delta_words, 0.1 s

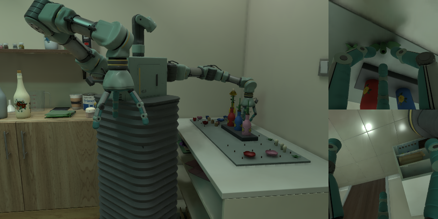R -135 171 738, 0 100 0, 65 0 76, 142, tips 0 -82 147, 71 41 147, -71 41 147. L 569 378 1667, 0 100 0, 89 0 -45, 30, tips 0 23 147, 20 -12 146, -20 -12 146. Base. Camera 451, 0 19 98, 100 -1 0

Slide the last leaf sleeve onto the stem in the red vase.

R right 0 L down 20 close 1t500500500i500500501m500500501 B500500500
